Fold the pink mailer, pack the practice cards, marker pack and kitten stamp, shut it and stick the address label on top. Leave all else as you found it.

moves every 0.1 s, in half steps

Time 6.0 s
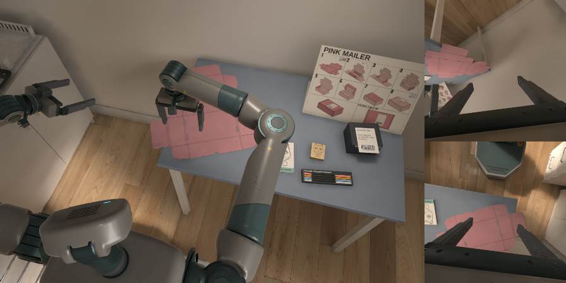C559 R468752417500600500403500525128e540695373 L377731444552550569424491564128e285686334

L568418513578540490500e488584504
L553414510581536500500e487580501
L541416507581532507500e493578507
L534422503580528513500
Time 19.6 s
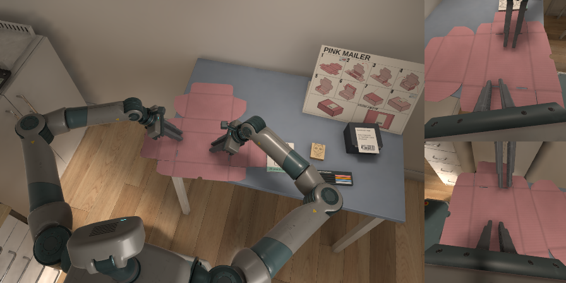C559 R493799419444581516526499596019e583753341 L460796432556583506508502400020e342732401

L479440410524514532540
L483462394528514537540
L489486384530516538514
R497512493 L494504380530516538500e577432516
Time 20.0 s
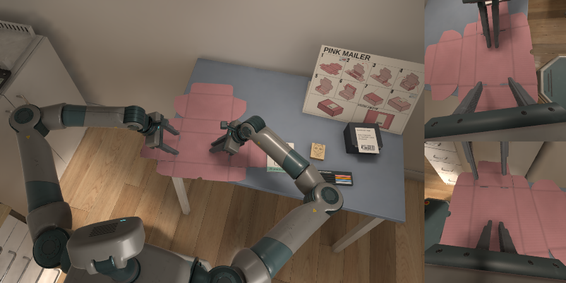C559 R493799419444581516526499597019e583752341 L458788417541590515499517401074e346719401

L495514378529516540500
L497518379529516540500
L497518379529516540500
L498518385528516537500e663446512
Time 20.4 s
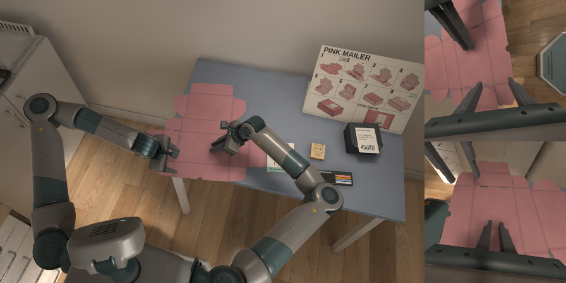C559 R493799419444581516526499597019e583752341 L457791397523593527485531406074e364709405

L498512418520512527500
L499506454
hold
hold
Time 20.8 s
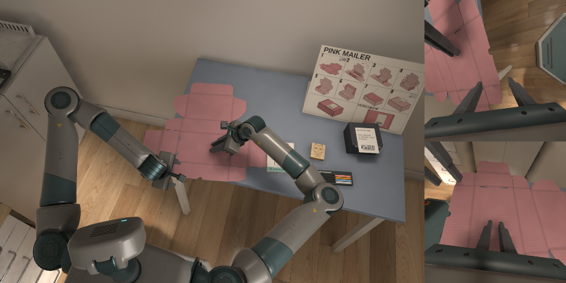C559 R493799419444581516526499597019e583752341 L457793387513593535477537410074e380704405

L497500498500500500500
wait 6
L498500499
hold
hold
R497488493
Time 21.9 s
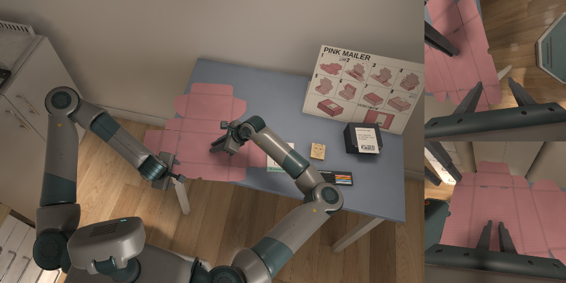C559 R493799419444581516526499597019e583752341 L457793387513593535476537410074e380704405

R498466499
R505458522
R514458552
R522472573
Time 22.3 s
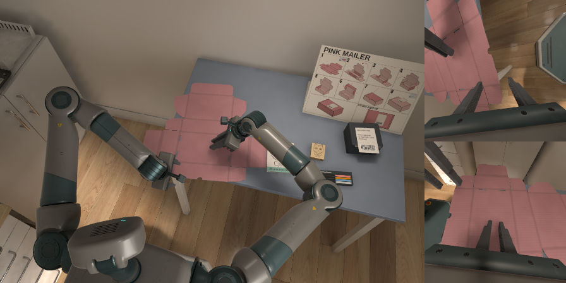C559 R494794422444582515525500597020e582750344 L457793387513593535476537410074e380704405

R523482579
R516502560
R509522534
R502534511
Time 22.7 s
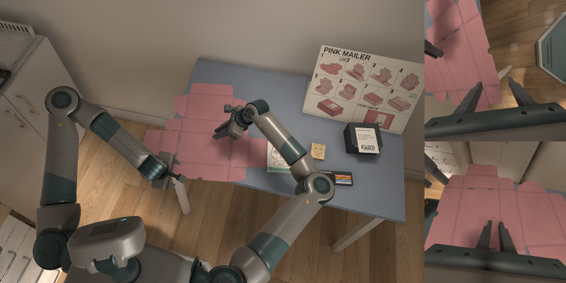C559 R497794432444582514525500597020e577749349 L457793387513593535476537410074e380704405

R501532503
R500526500
R498524499
R498520499
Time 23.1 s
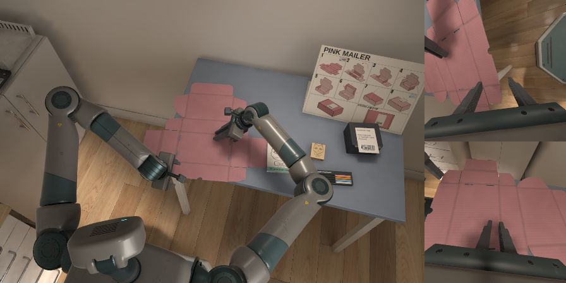C559 R498799433444582514525500597020e576752349 L457793387513593535476537410074e380704405

R499514497
R499514497
hold
hold
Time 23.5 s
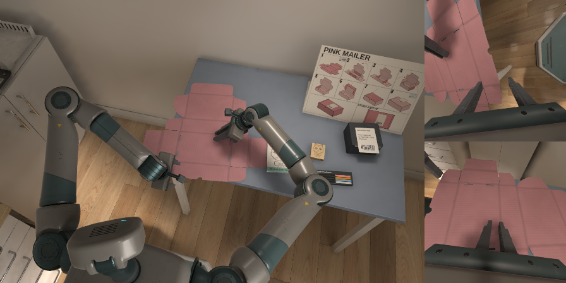C559 R498799433444581515525499597020e576753349 L457793387513593535476537410074e380704405

R499518497 L532510509500492500500
R499522497 L562522518500484500500
R499524497 L573544530500478500500
L563556536500476500500
